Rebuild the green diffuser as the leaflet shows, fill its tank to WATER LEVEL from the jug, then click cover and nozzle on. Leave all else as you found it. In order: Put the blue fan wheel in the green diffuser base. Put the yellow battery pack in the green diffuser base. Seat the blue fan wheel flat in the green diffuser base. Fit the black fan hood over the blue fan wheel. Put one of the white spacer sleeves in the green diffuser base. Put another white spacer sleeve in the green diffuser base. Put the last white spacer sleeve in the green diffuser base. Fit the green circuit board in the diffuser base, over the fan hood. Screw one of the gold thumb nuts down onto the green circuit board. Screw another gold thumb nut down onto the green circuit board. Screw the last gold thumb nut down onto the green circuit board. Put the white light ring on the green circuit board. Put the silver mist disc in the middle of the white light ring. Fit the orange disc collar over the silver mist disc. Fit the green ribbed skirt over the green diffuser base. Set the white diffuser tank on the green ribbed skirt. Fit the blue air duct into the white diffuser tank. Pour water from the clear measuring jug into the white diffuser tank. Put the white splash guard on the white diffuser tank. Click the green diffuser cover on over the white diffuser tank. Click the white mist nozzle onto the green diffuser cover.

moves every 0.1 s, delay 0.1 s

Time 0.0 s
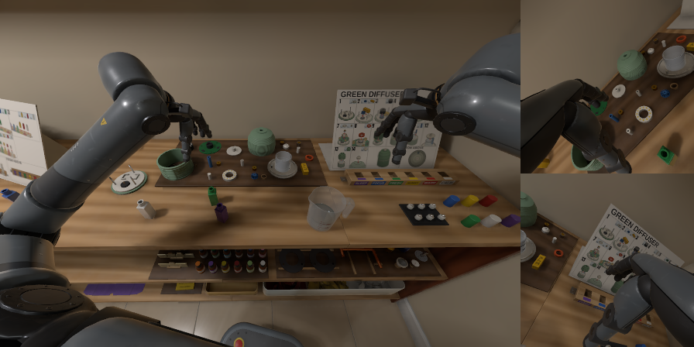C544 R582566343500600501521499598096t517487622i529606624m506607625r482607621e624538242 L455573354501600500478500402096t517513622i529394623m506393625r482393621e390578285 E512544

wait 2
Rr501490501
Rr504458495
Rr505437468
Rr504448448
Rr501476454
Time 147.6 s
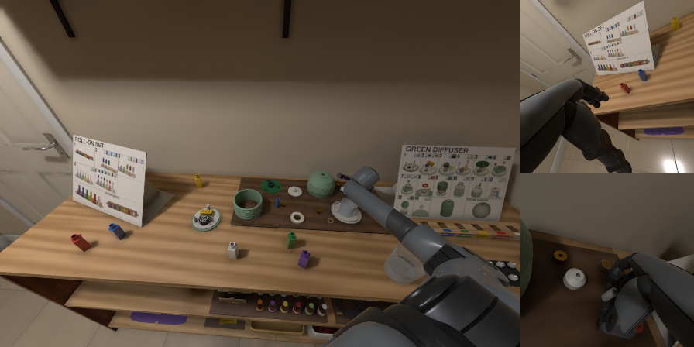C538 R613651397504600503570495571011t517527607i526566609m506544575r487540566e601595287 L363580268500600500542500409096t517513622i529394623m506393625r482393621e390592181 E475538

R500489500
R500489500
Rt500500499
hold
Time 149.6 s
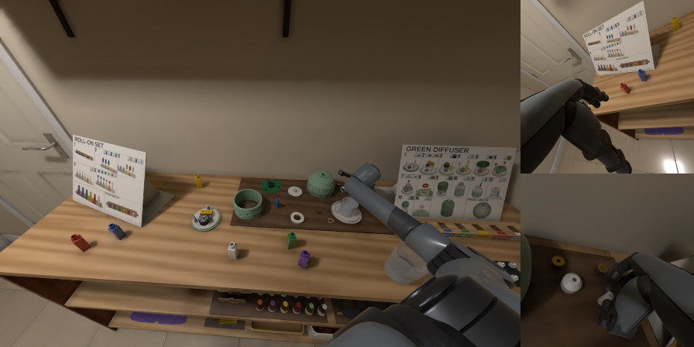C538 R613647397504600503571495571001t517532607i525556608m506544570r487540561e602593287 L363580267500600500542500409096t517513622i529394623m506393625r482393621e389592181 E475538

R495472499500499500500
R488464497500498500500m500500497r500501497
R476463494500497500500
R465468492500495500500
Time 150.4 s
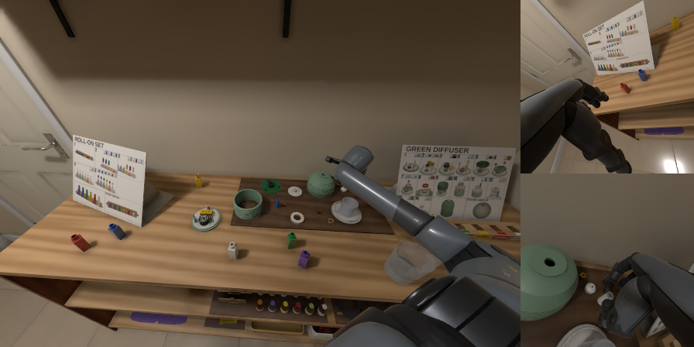C538 R587625391504600505561494579001t517532607i525556608m506544564r487542557e605589285 L363580267500600500542500409096t517513622i529394623m506393625r482393621e389592181 E475538

R449499488499494501500
R448500488500494500500
R449501488500494500500e491505510
R450500489499494501500
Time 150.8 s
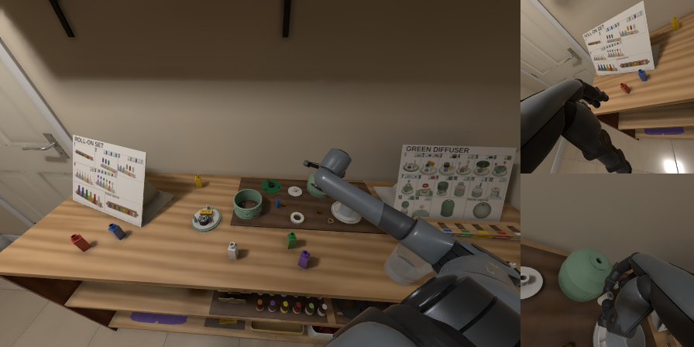C538 R567624386504600505554494584002t517532607i525556608m506545563r486542556e603592287 L363580267500600500542500409096t517513622i529394623m506393625r482393621e389592181 E475538

R450500488499494501500
R449500488500493500500
R449500488500493500500
R449500488499494501500e480507516
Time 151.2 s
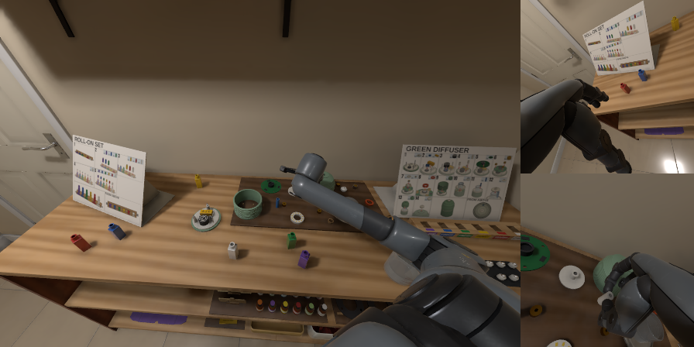C538 R544624381503600505546494589002t517532607i525556608m506545563r486542556e597595292 L363580267500600500542500409096t517513622i529394623m506393625r482393621e389592181 E475538

R449501488499494501500e479507517
R450500489500494500500
R450500489500494500500
R450500489500494500500
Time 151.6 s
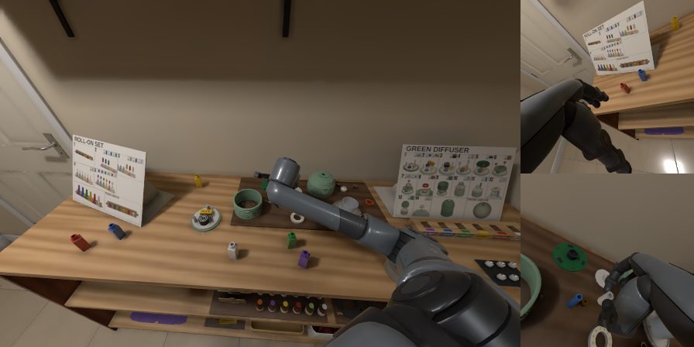C538 R522624376503600505538495592002t517532607i525556608m506545563r486542556e587598300 L363580267500600500542500409096t517513622i529394623m506393625r482393621e389592181 E475538

R449501488500493501500
R450500488500493501500e470504514
R450500488499494500500e468502514
R450500488500494500500e465503513
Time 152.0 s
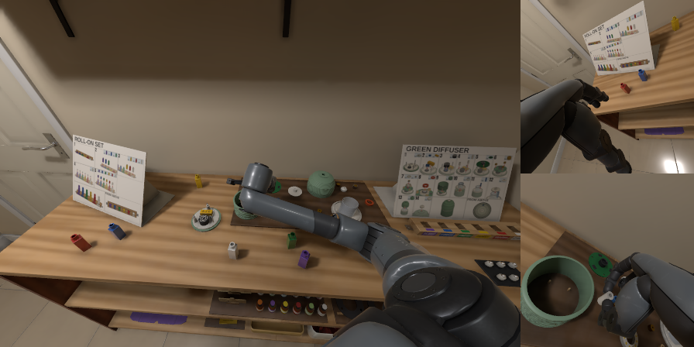C538 R496625370502600505527495596002t517532607i525556608m506545563r486542556e569602308 L363580267500600500542500409096t517513622i529394623m506393625r482393621e389592181 E475538

R450501488500494501500e465503510
R450501488500494501500e464501509
R450502489500494501500
R451504489500493501500
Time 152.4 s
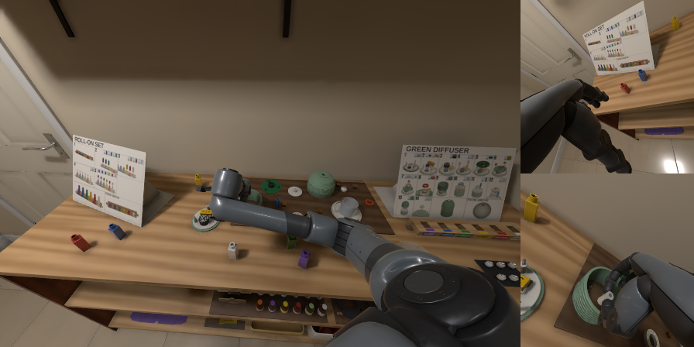C538 R474625365501600505519495598002t517532607i525556608m506545563r486542556e553603312 L363580267500600500542500409096t517513622i529394623m506393625r482393621e389592181 E475538

R452507488500493500500
R456510489500494500500
R467514492500496501500
R481515495500498501500e489500499
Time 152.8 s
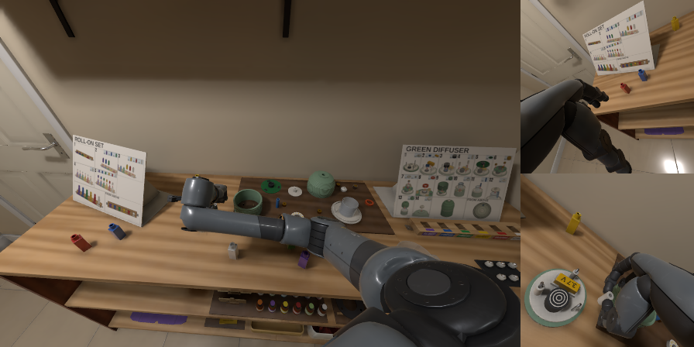C538 R455630360501600505510495599002t517532607i525556608m506545563r486542556e540603312 L363580267500600500542500409096t517513622i529394623m506393625r482393621e390592181 E475538

R492510498
R499503500500499501500
hold
hold
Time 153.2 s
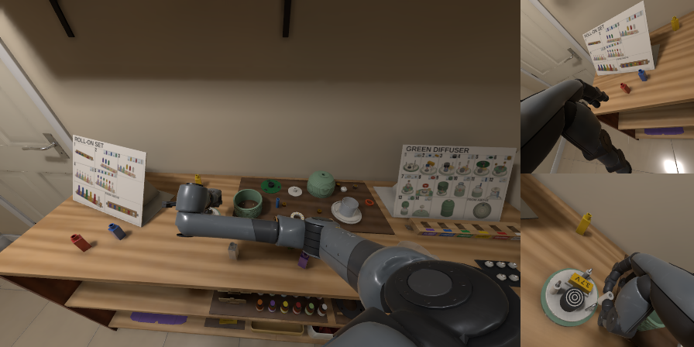C538 R453632360500600505509495600002t517532607i525556608m506545563r486542556e538603312 L363580267500600500542500409096t517513622i529394623m506393625r482393621e389592181 E475538

R499503499502500498500
R498506499503500496500
R498507499502500496500
R500507500
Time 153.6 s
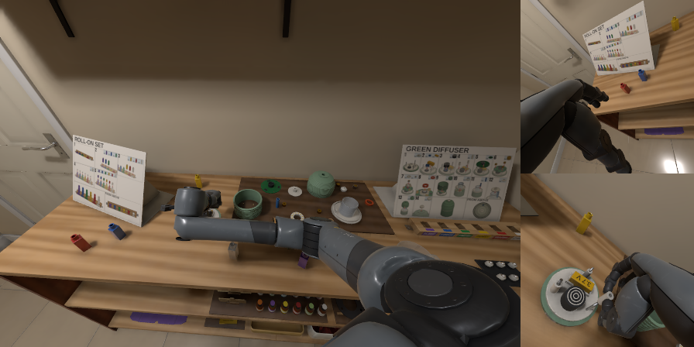C538 R452634360505600508508492599002t517532607i525556608m506545563r486542556e537602312 L363580267500600500542500409096t517513622i529394623m506393625r482393621e390592181 E475538

R501506501
R502505501
R501506500
R500507500
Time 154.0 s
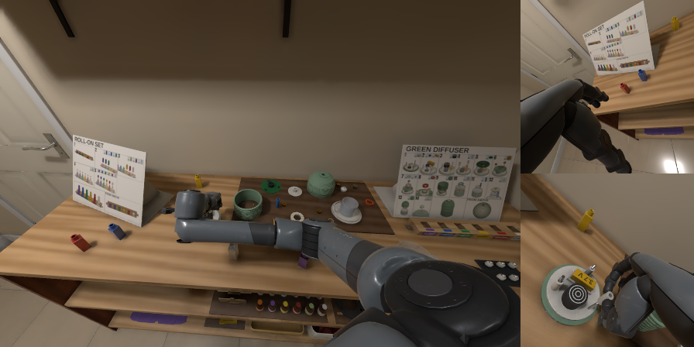C538 R453637360505600508508492599002t517532607i525556608m506545563r486542556e537603312 L363580267500600500542500409096t517513622i529394623m506393625r482393621e389592181 E475538

R500504500
hold
hold
hold
R500507500
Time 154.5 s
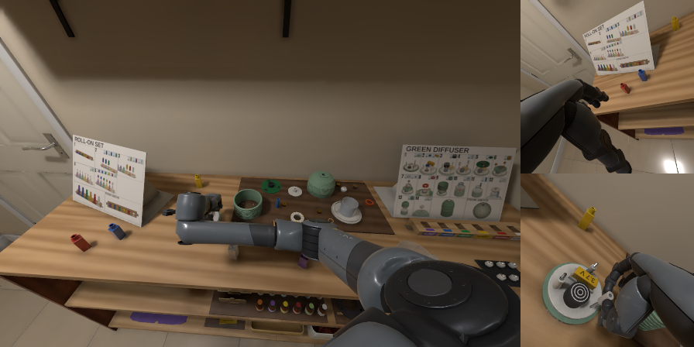C538 R453638360505600508508492599002t517532607i525556608m506545563r486542556e537603312 L363580267500600500542500409096t517513622i529394623m506393625r482393621e389592181 E475538

R500514500
R500517500
R500516500
R500510499
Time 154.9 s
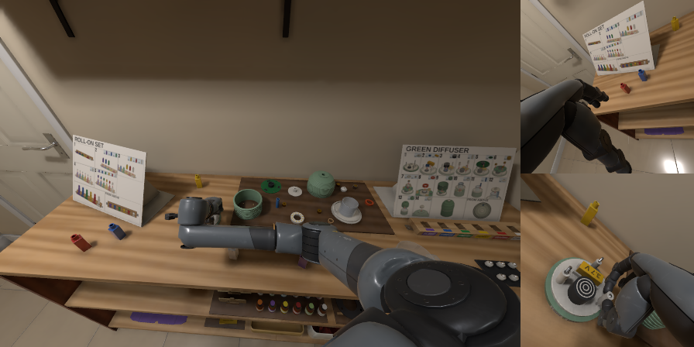C538 R453644360505600508508492599002t517532607i525556608m506545563r486542556e537605310 L363580267500600500542500409096t517513622i529394623m506393625r482393621e389592181 E475538

hold
R500500500
hold
Rt501503499i500497499
Rt500501500i500499500
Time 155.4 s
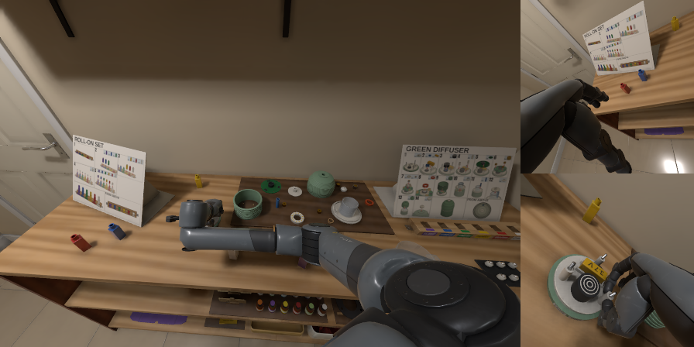C538 R453645360505600508508492599002t517532607i525556608m506545563r486542556e537605310 L363580267500600500542500409096t517513622i529394623m506393625r482393621e389592181 E475538

Rt500499500i500501500
Rt500498500
Rt500498500i500502500
Rt500497500i500503500
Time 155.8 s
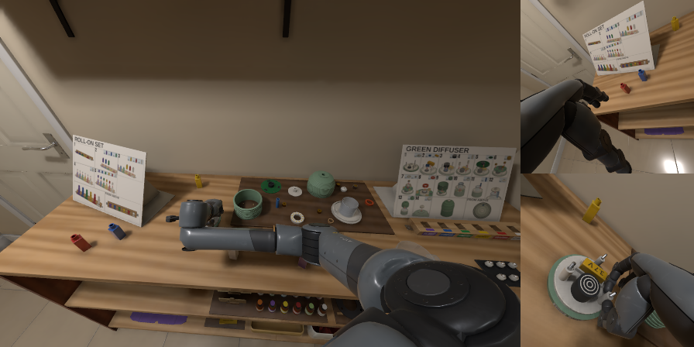C538 R453645360505600508508492599004t517531607i525557609m506545563r486542556e537605310 L363580267500600500542500409096t517513622i529394623m506393625r482393621e389592181 E475538

Rt500497500i500503500
Rt500499500i500504500m500499504r500499504
Rt500501500i500503500m500500506r500498506
Rm500501507r500498508
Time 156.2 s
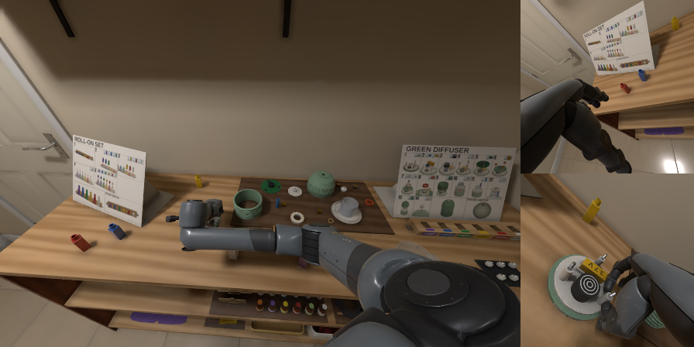C538 R453645360505600508508492599008t517528607i525561609m506544565r487542558e537605310 L363580267500600500542500409096t517513622i529394623m506393625r482393621e389592181 E475538

Ri500501500m500500506
R500499500i500501500m500500505r500500504
R500498500m500499504
R500494500
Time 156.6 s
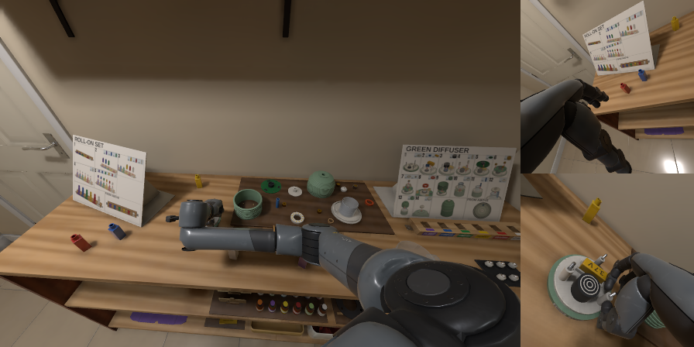C538 R453645360505600508508492599008t517529607i525563609m506544573r487540565e537605310 L363580267500600500542500409096t517513622i529394623m506393625r482393621e389592181 E475538

R500490500r500500501
R501485500e501494505
R501482501
R501488501
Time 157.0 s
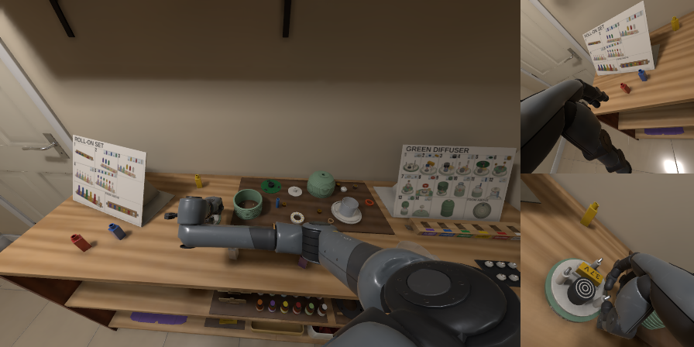C538 R453641360505600508508492599008t517529607i525563609m506544574r487540566e537604311 L363580267500600500542500409096t517513622i529394623m506393625r482393621e390592181 E475538

R500495500
hold
hold
hold
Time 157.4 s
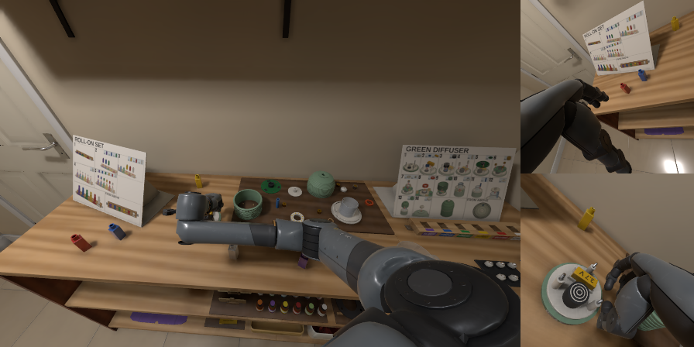C538 R453638360505600508508492599008t517529607i525563609m506544574r487540567e537603312 L363580267500600500542500409096t517513622i529394623m506393625r482393621e390592181 E475538

Rt500497505i500505506m500500505
Rt499486513i501518515m500505522
Rt499472516i503533515m500527542
Rt500467511i503533508m500552543
Rt501472502i502524499m500552526
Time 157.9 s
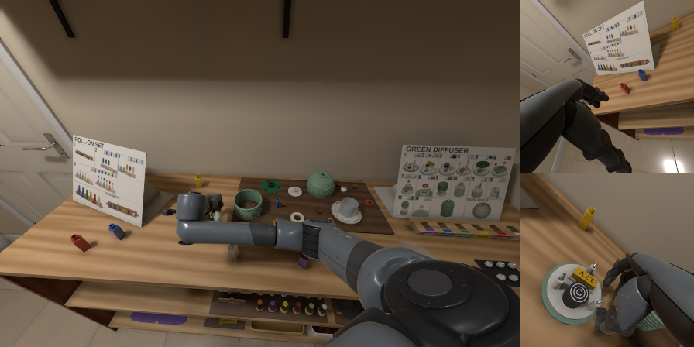C538 R453638360505600508508492599048t516509623i527590625m506557609r487540567e537603312 L363580267500600500542500409096t517513622i529394623m506393625r482393621e390593181 E475538

Rm500538508
Rt500493498m500518500
Rt500497499i500501500
hold
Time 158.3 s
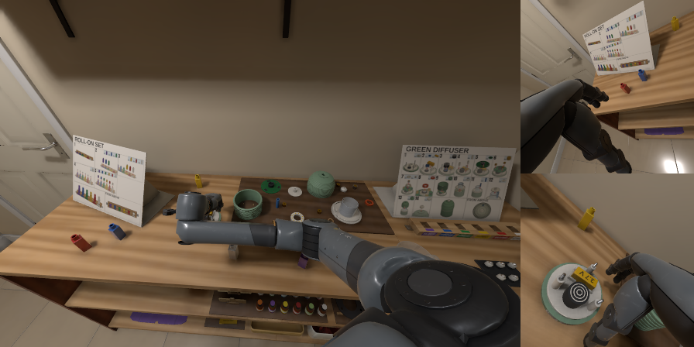C538 R453638360505600508508492599096t517488622i529606623m506605625r487540567e537603312 L363580267500600500542500409096t517513622i529394623m506393625r482393621e390592181 E475538

hold
hold
R504488504t500509502i500497501m500497500
R510476509t500515502i499492501m500492500
